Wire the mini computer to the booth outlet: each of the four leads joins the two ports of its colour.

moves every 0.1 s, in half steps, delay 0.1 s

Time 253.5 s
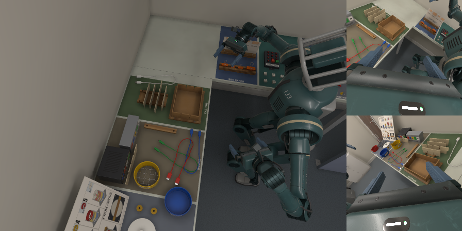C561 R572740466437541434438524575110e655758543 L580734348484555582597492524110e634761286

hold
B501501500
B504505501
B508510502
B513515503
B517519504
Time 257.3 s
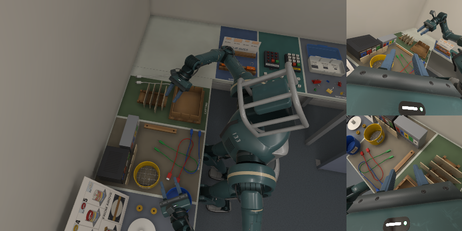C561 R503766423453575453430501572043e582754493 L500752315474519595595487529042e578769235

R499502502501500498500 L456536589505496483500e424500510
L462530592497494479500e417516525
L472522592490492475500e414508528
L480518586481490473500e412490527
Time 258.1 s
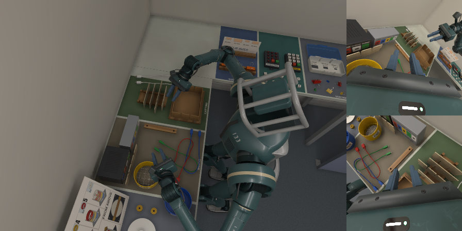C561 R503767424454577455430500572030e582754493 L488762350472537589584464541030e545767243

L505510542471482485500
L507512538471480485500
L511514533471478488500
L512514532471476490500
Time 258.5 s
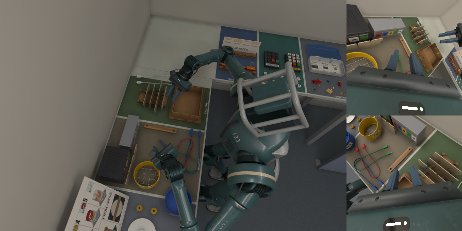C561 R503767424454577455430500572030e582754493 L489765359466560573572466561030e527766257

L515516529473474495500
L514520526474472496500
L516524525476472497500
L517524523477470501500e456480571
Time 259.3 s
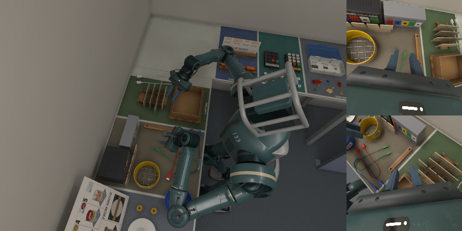C561 R503767424454577455430500572030e582754493 L496775369445578531538491592030e509760287

L514532512489470512500e480478559
L513528509494474510500e485480548
L507518504496484507500e492486530
hold
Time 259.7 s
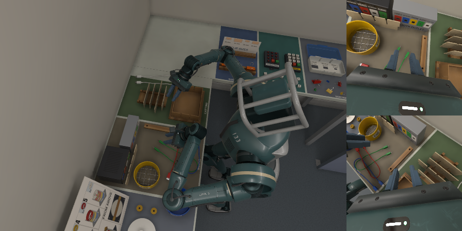C561 R503767424454577455430500572030e582754493 L498781371435574513519500598030e506756297

hold
hold
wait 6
R498500499 L498502499
hold
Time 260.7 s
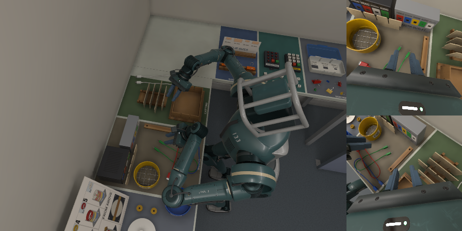C561 R503767424454577455430500572030e582754493 L498782371434574512519500598030e506756297

hold
hold
L500522506500516500495e500486476
L502548510500532497500e504486456
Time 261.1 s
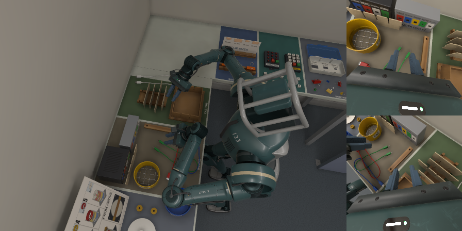C561 R503767424454577455430500572030e582754493 L498782371434574512519500598030e506756297

L501566511500540497500e511502445
L499574513500540497500
L494576516500540497500
L486572522500538497500
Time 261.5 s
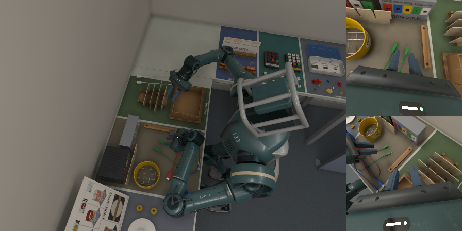C561 R503767424454577455430500572030e582754493 L498796374441575530546500589025e509758285

L476562524498526499500
L472552523
L476538519
L484526512
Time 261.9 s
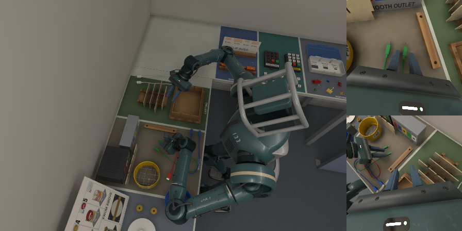C561 R503767424454577455430500572030e582754493 L493808379447576538558500581025e510762285

L492512506
L497502503
L499502502500500500475
hold
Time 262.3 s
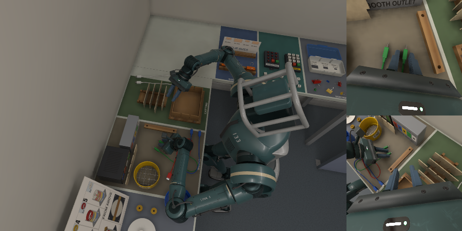C561 R503767424454577455430500572030e582754493 L492810380447576538558500581024e511763285

hold
hold
R500500500
hold
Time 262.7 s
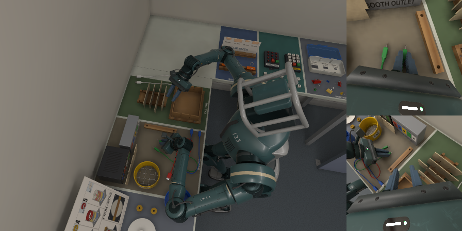C561 R503767424454577455430500572030e582754493 L492810380447576538559500581010e511763285

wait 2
L494482500500492500500
L490462502500486500500e488480516
L482438511500480500500
L472434520500474500500
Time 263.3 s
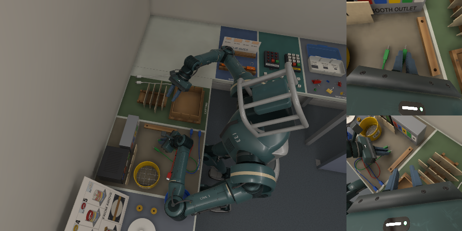C561 R503767424454577455430500572030e582754493 L490804381444576534551500586010e509759288

L455450535500470500500
L442476548500470500500
L432496550500472500500
L432506544502472501500
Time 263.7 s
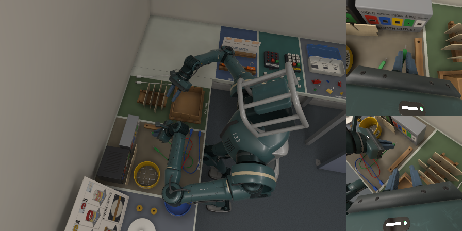C561 R503767424454577455430500572030e582754493 L479797389439576521532500595010e506757303

L442512529502474501500
L458514514502478501500
L476510503
L492504501500496500500
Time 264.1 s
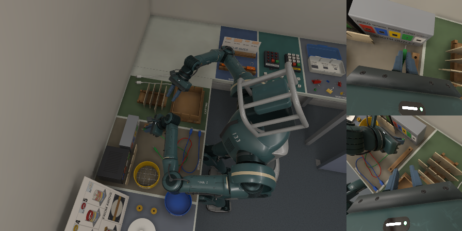C561 R503767424454577455430500572030e582754493 L470799393436576512518499598010e507758311

hold
hold
hold
hold
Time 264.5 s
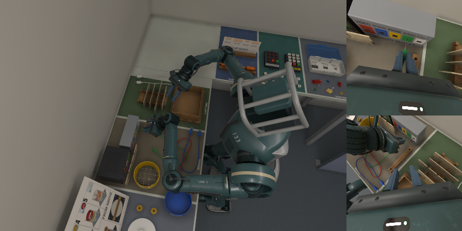C561 R503767424454577455430500572030e582754493 L470800394436576512518500598010e507758312

hold
hold
L489498504
L479496506
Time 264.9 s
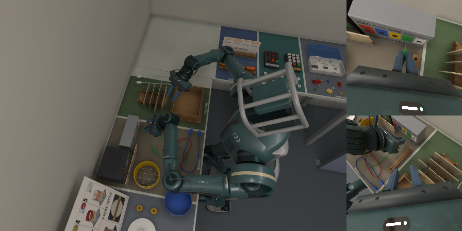C561 R503767424454577455430500572030e582754493 L469799394436576512518500598010e507758312

L475496507
L478500504
L475500504
L475498504
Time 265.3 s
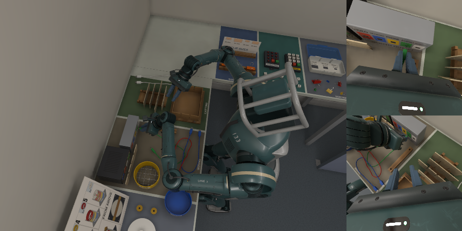C561 R503767424454577455430500572030e582754493 L465800395437577512518500598010e507757314

L478494504
hold
hold
hold
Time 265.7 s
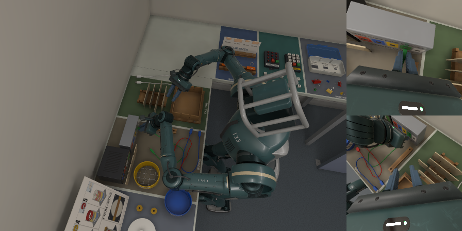C561 R503767424454577455430500572030e582754493 L463800395438577511518500598010e507757315

L478496504
L465496506
L468496506
L475494504
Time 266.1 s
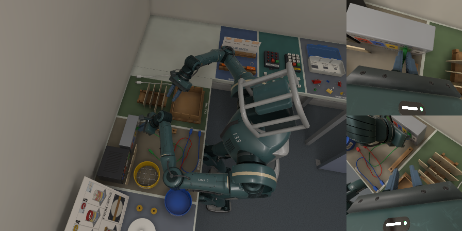C561 R504767423454577455430500572030e582754493 L462800395438578511518500598010e507757316

L487494502
L501494498
L504494498
hold
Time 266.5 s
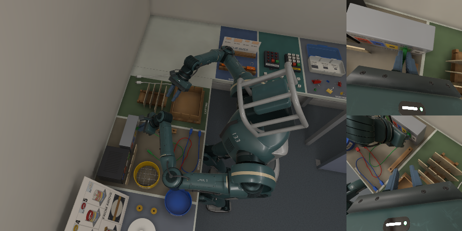C561 R503767424454577455430500572030e582754493 L462800395437577512518500598010e506757315

L504494501
hold
L504494501500500503510
L503494500500500503508
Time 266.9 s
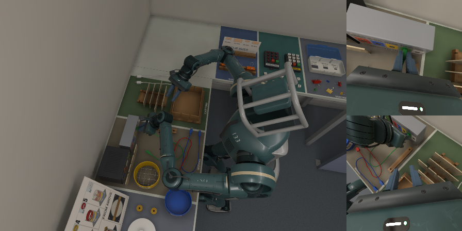C561 R503767424454577455430500572030e582754493 L462800395437576512518500598012e507757315

hold
L501500498500500500500
hold
hold
